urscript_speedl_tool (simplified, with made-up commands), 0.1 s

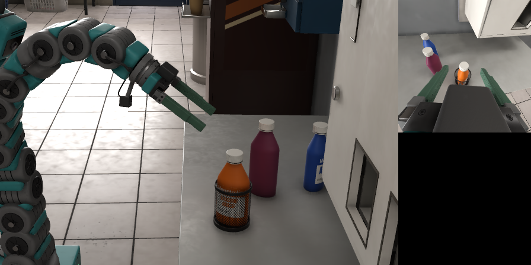R 18 428 1046, 80 56 -20, -25 0 -97, 80. Camera 674, 1 41 91, 100 -2 0

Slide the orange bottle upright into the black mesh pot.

halt
